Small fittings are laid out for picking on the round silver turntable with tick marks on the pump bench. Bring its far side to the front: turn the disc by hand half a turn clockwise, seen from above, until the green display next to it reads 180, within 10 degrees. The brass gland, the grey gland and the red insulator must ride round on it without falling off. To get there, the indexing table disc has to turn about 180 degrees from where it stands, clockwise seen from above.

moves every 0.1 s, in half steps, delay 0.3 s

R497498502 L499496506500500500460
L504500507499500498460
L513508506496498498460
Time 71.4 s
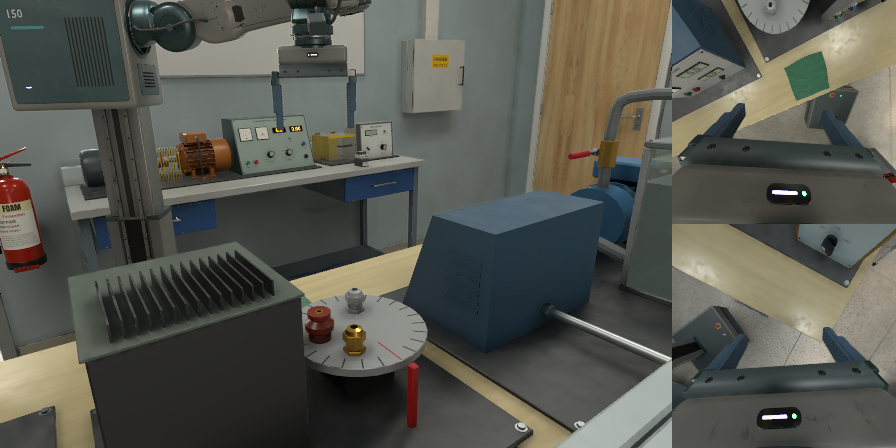C518 R294549366528595486457500410110e278535456 L492517443500600500400500496110e509447531

L526522499492496496500
L541540489489492495460
L553556482487490492460e501584509
L557568474483488489460
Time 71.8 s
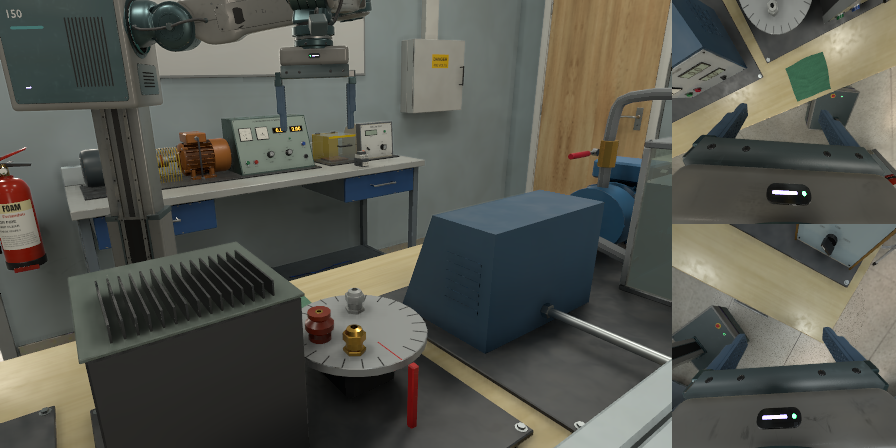C518 R293550366528595487457500410110e278535456 L493518443501600499400501495093e509450532

R498498501 L548576463482486488460
L539582455482484488477
L524586443481482489500
L512586432481482489500
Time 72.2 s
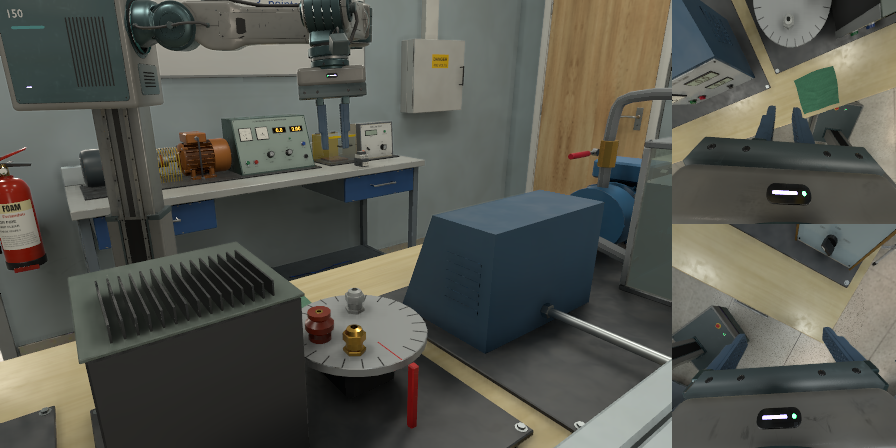C518 R294549366528595486457500410110e278535456 L501527439505600492401504490013e510465533

L496584421479482490500
L481580414479482490500
L468574408480484492500
L457566406480484492500
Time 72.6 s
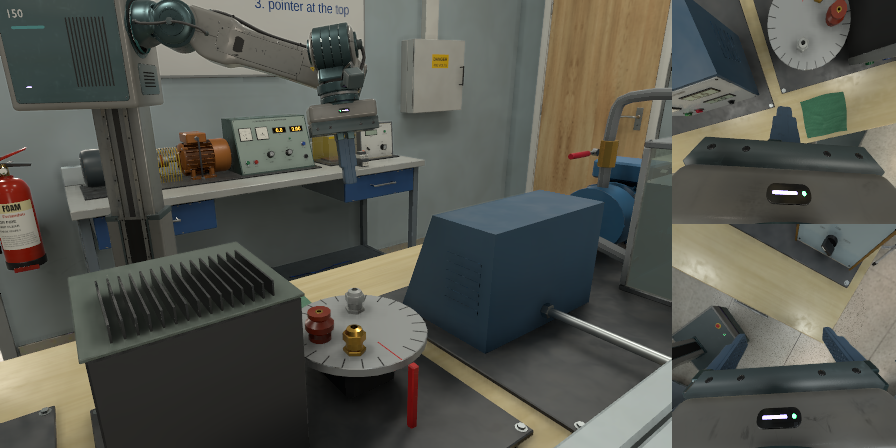C518 R294549366528595486457500410110e278535456 L506541430511598483402508480000e505496530

L450554411483486492500
L448542419484488494500
L454528435487492494500
L463518452491494497500
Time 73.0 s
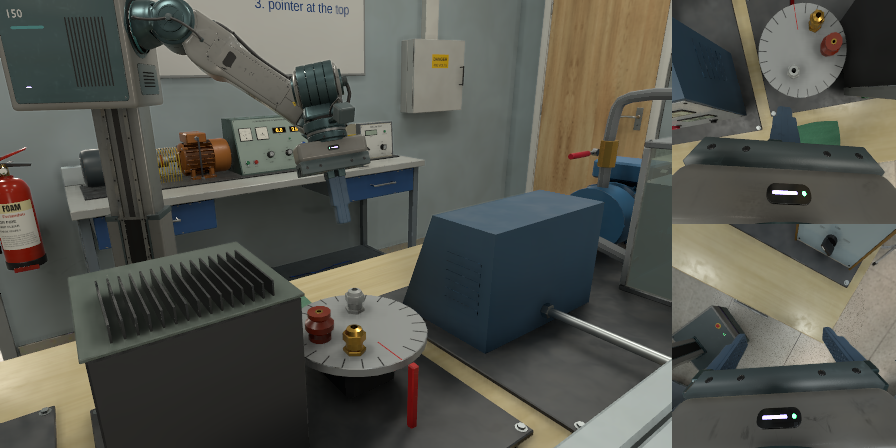C518 R294549365528595486456500410110e278535456 L502554415517595474405509470000e492521520

L476508471493496497500
hold
hold
hold
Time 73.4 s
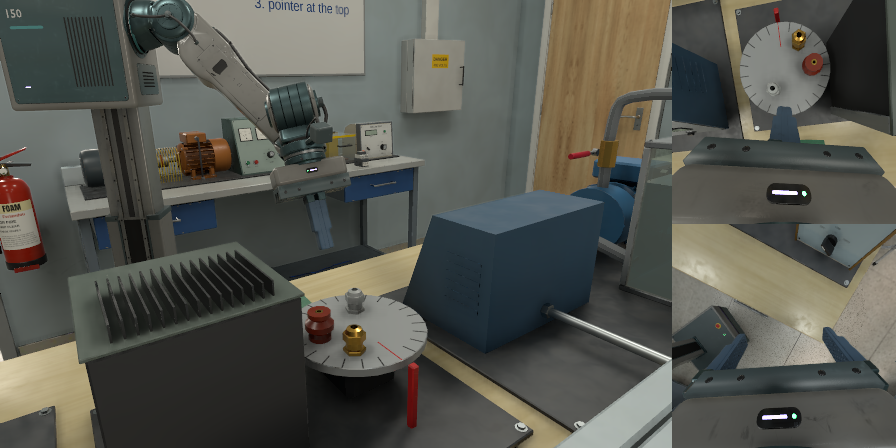C518 R294549365528595487457500410110e278535456 L495559405521593469407509465000e479533510

hold
hold
hold
L497496502
L496494505
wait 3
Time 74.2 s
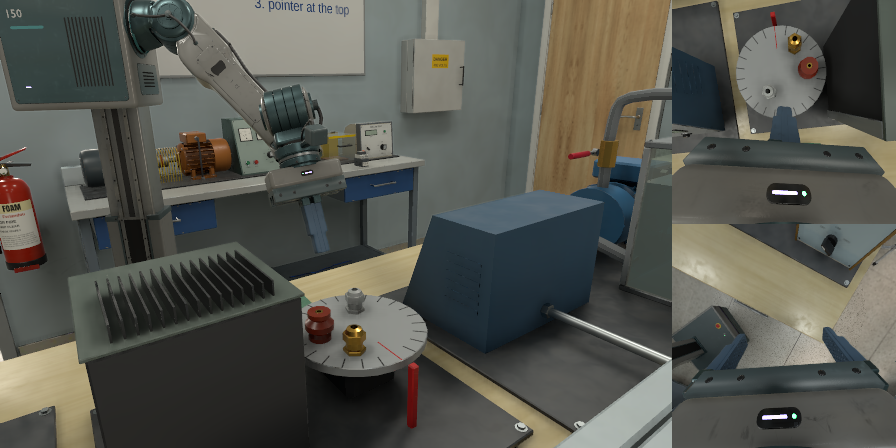C518 R294549365528595487457500410110e278535456 L494559403522592468407509464000e477535508

hold
L500510500502504499500
L502528499502506499500
L501552497502510496500
L502568499504512495500
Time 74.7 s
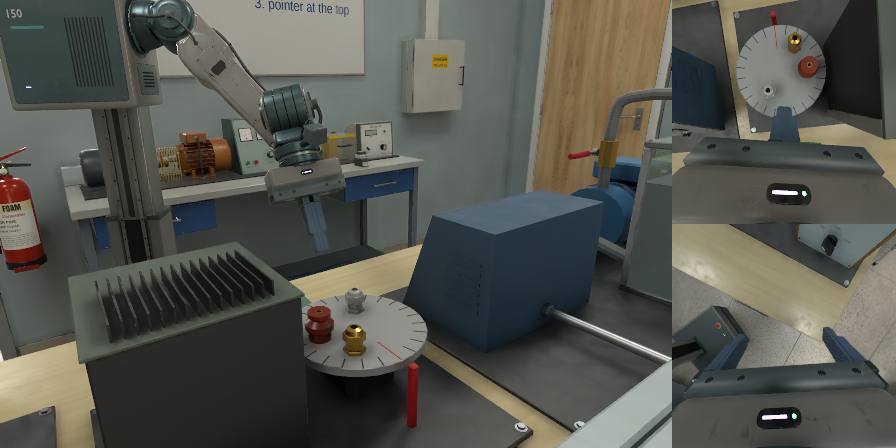C518 R294549366528595487457500410110e278535456 L494559404522592468407509464000e477535508

L502576499504516495500
L500576500505516497500
L498570501503512498500
L497560502503510498500
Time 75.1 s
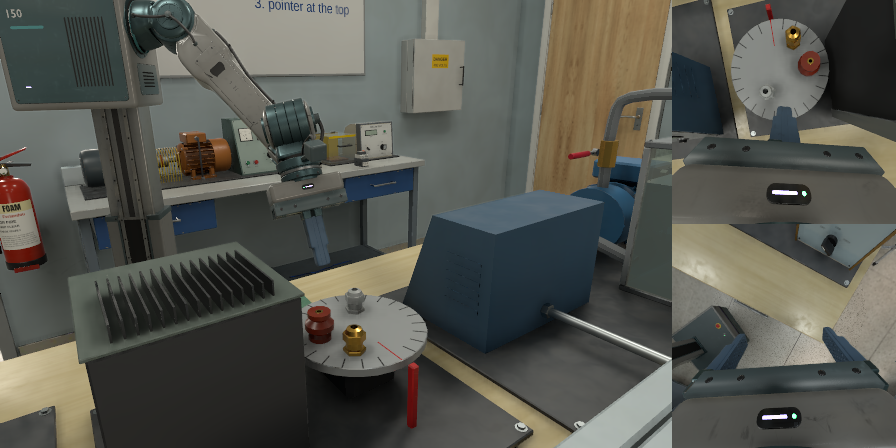C518 R294549366528595487457500410110e278535456 L494566403521592468406511469000e475537509

L498546504
L498530504
L499514503
hold
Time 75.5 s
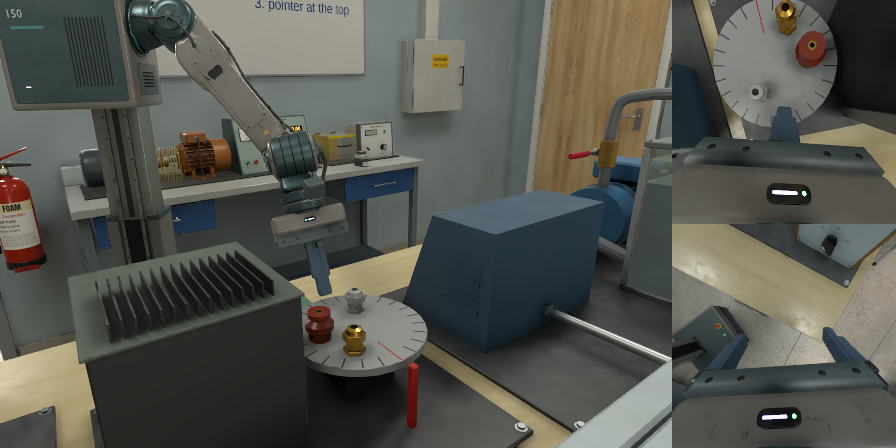C518 R294549365528595487457500410110e278535456 L495578403520593469404513476000e471540509

hold
hold
hold
hold
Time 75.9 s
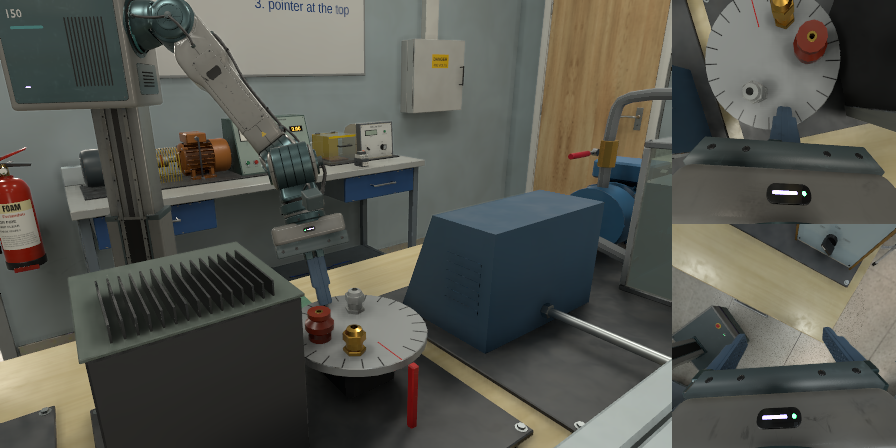C518 R293549366529595486457500410110e278535456 L495581403521592468404514478000e470541509

L501508504
L506508508500500500500
L516508513
L530508521
L547506524499498498500
L563506526
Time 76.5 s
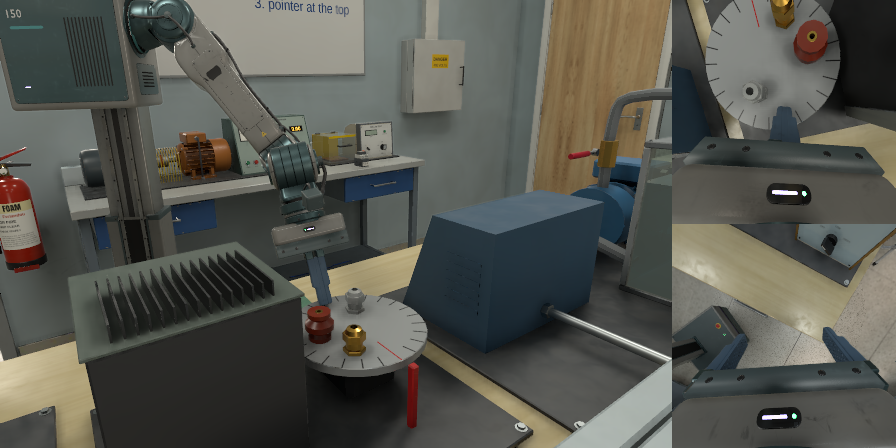C518 R293549366529595486457500410110e278535456 L495581403521592468404514478000e470541510

L574508521496498498500
L582508511496500498500
L584508500496500498500
L584508485496500498500
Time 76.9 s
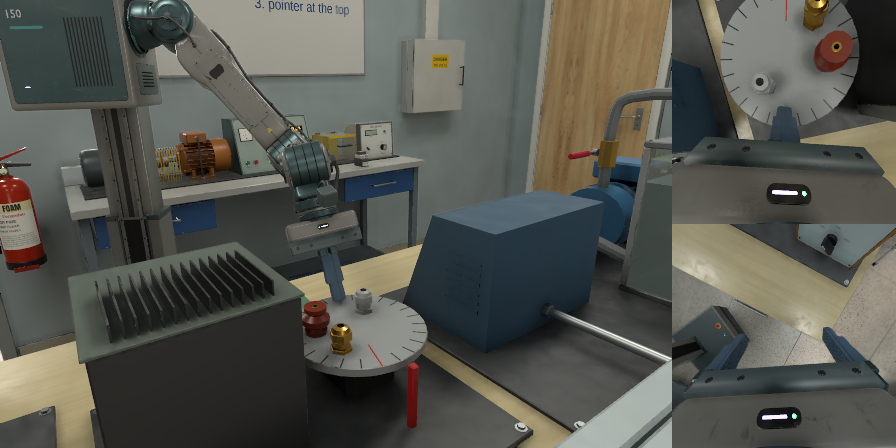C518 R293549366529595486457500410110e278535456 L501581406522592467404515477000e474539513

L580508473498498497500
L575508462496498498500
L566510451496498498500
L558510442495498496500
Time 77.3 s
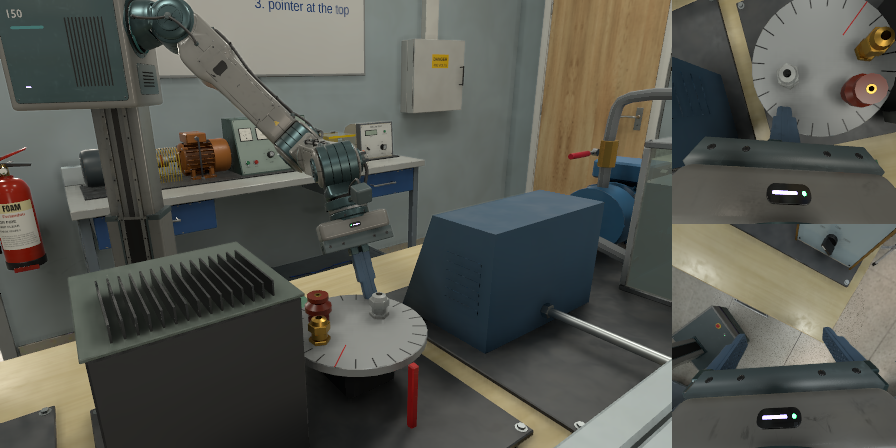C518 R293549366529595486457500410110e278534456 L514581406523591465404515477000e479534514

L545510434
L536510428496500498500
L523510422496500498500
L512510420496500498500
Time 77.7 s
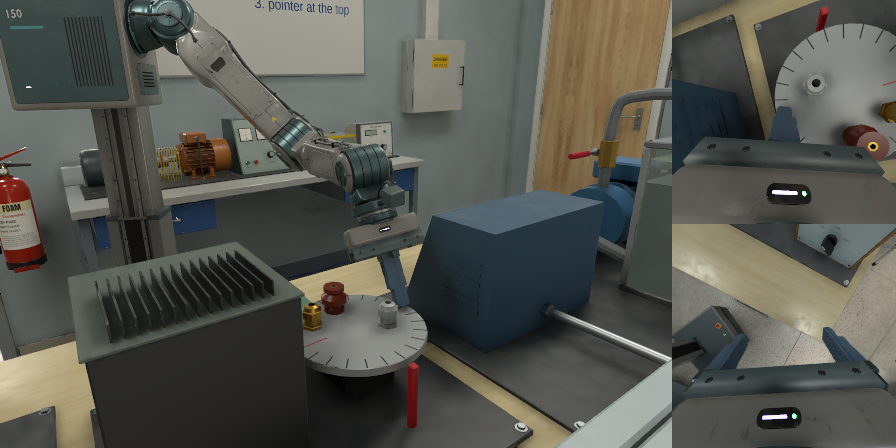C518 R293549366529595486457500410110e278534455 L525581398525589463404517476000e478532505

L499510419
L486510421496500498500
L475512426
L467512433496500498500
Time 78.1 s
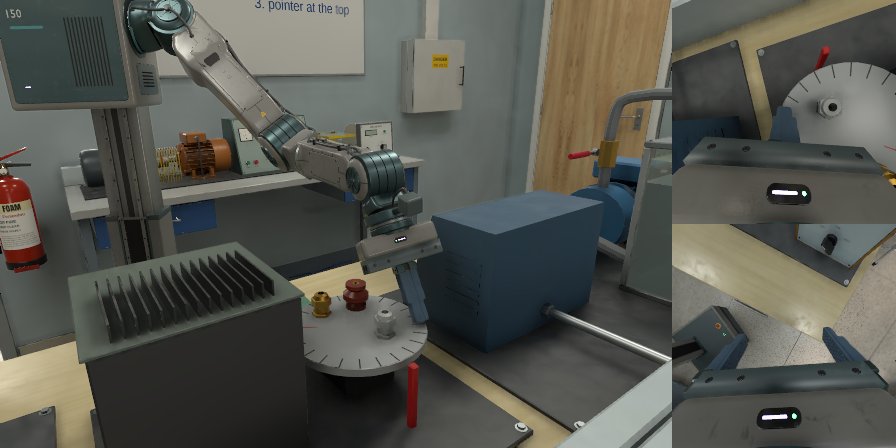C518 R293549366529595486457500410110e278535456 L529580386526588460405518476000e474529490

L462512443
L462512453
L465512466500498500500
L473512477
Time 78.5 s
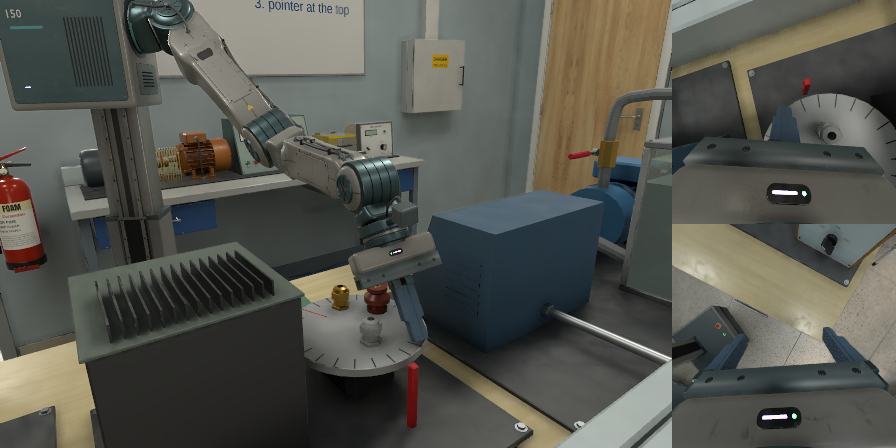C518 R293549366529595486457500410110e278535456 L525580374528586458405519476000e468524477

L482512488
L489512495500500500500
hold
hold
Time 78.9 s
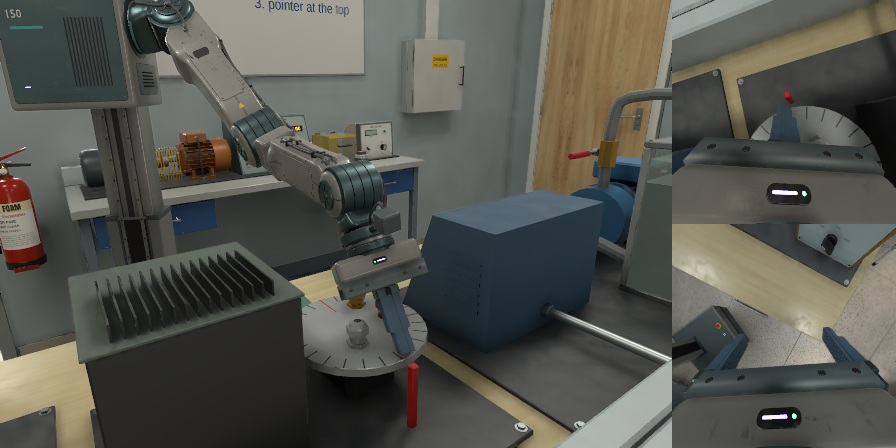C518 R293549366529595486457500410110e278535456 L520580369529586458405519475000e463523472

hold
L500490500501500502540
L499476503502500503540
L498442504505500504540
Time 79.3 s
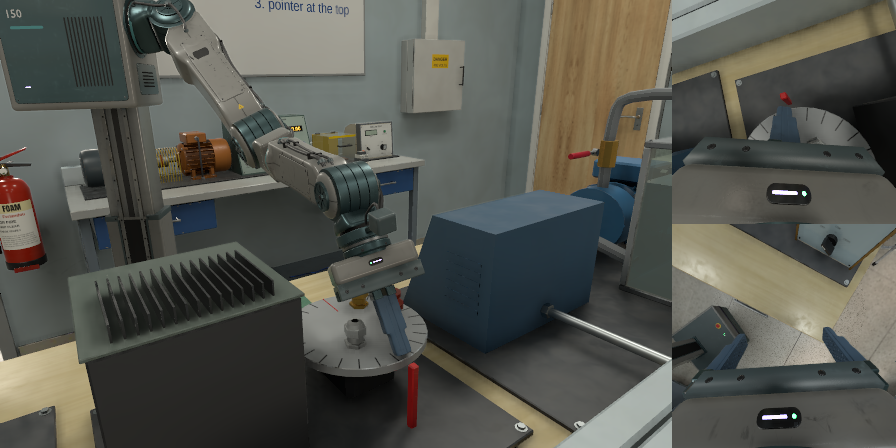C518 R293549366529595486457500410110e278535456 L519580368529586457405520475000e463524472

L495408511505500504540
L483376526505500504540
L471368543508500504540
L452380568508500504540
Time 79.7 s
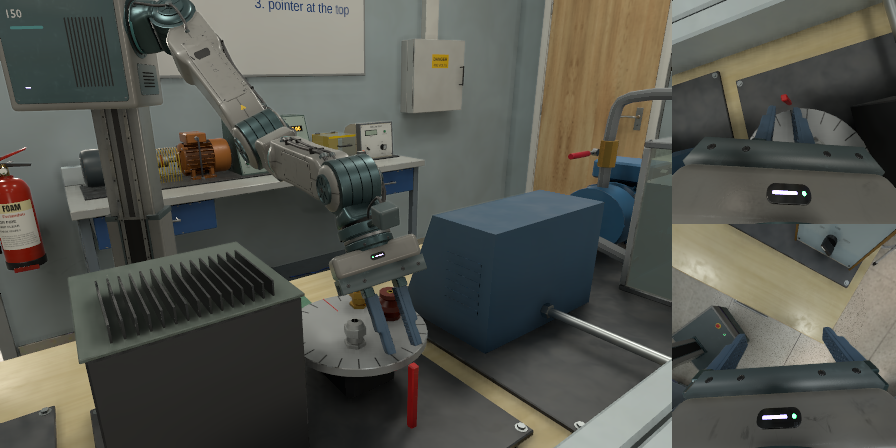C518 R294550365528595487457500410110e278535456 L520577368528587459405519476034e463524472

L436404591509500506528
L422434610509502506500
L415456621509502506500
L411474626509502506500
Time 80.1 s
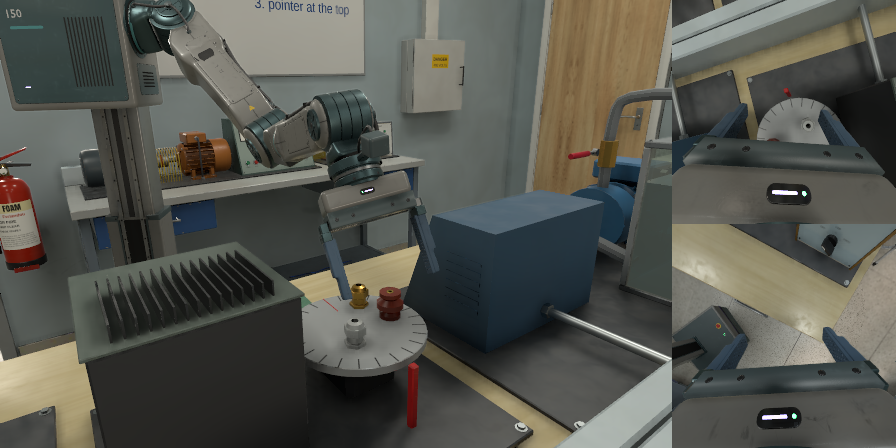C518 R294549366528595487457500410110e278535456 L515557375526589462404518476110e468524478

L413484625509502506500
L418492615508502504500
L428496601508502504500
L444498578
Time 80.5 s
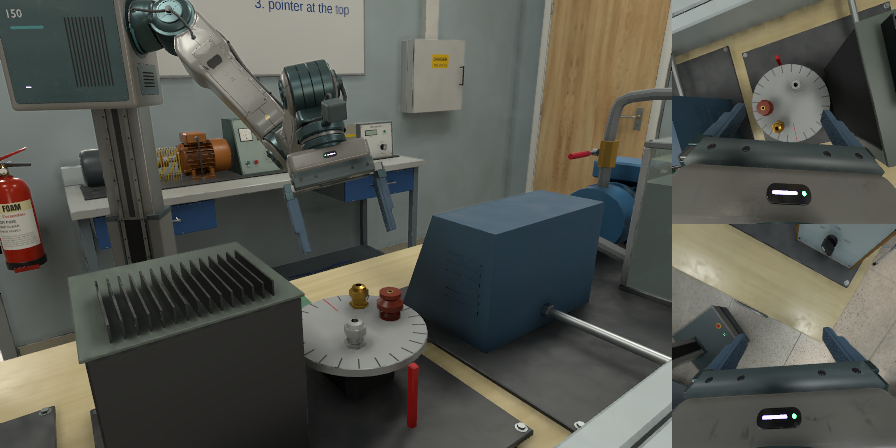C518 R294549366528595487457500410110e278535456 L503550393523591465404516478110e475530494

L460500555505500504500
L476500533
hold
hold
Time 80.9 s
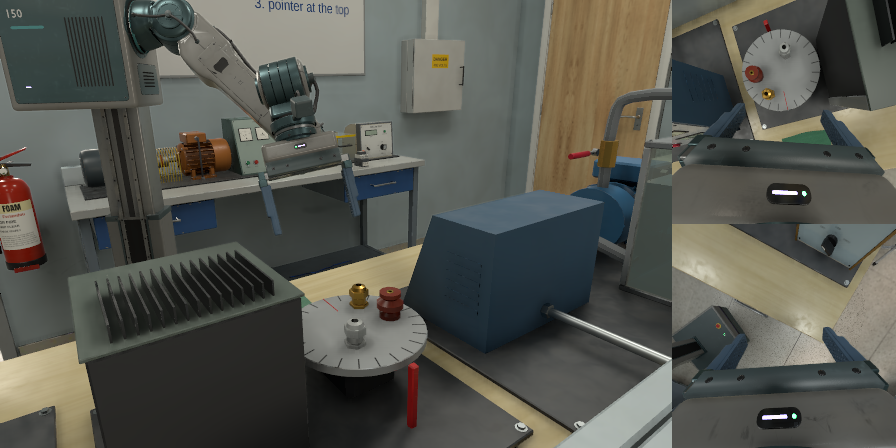C518 R294549366528595487457500410110e278535456 L492550408521592468403515479110e481531509

hold
hold
hold
hold
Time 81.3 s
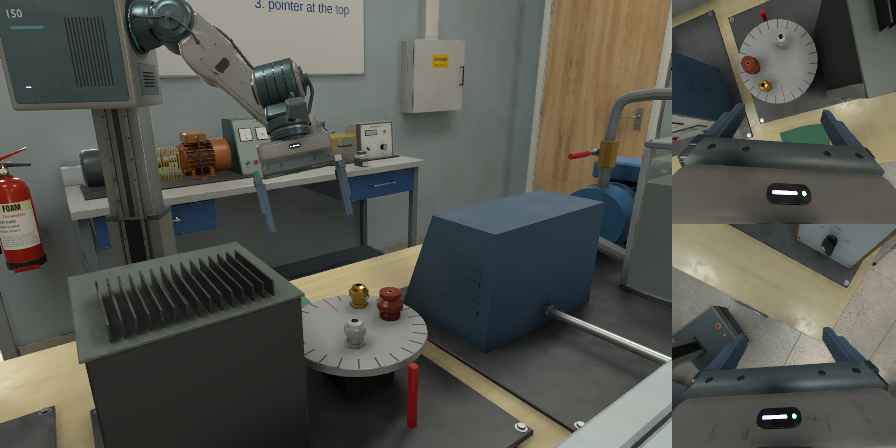C518 R294549365528595487457500410110e278535456 L490550410520593470403514479110e482530512

hold
hold
hold
hold
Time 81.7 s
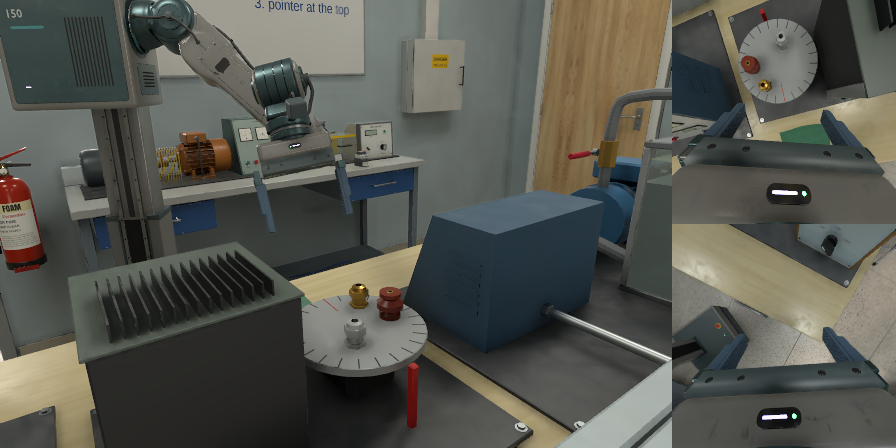C518 R294549366528595487457500410110e278535456 L490550411520593470403514479110e482530513

hold
hold
hold
hold
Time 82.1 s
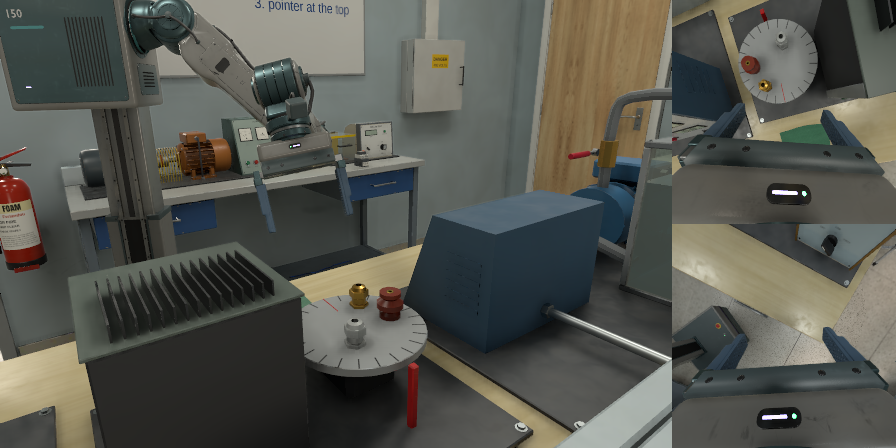C518 R294549365528595487457500410110e278535456 L490550411520593470403514479110e482530512

hold
hold
hold
hold
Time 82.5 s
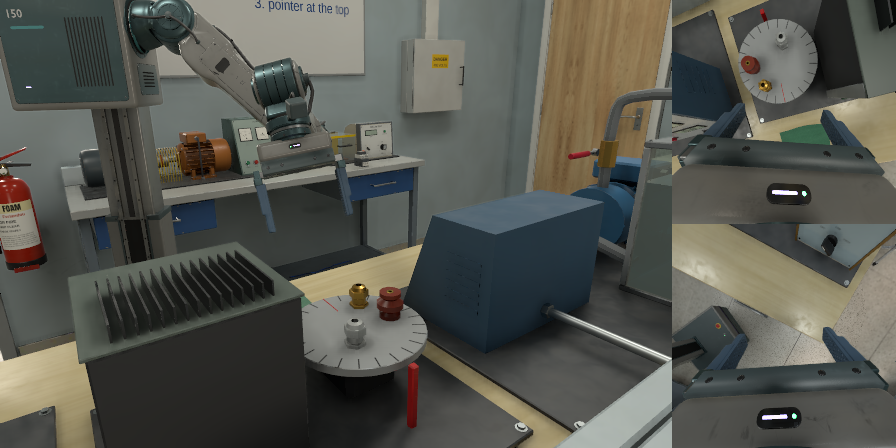C518 R294549366528595487457500410110e278535456 L490550411520593470403514479110e482530512

done
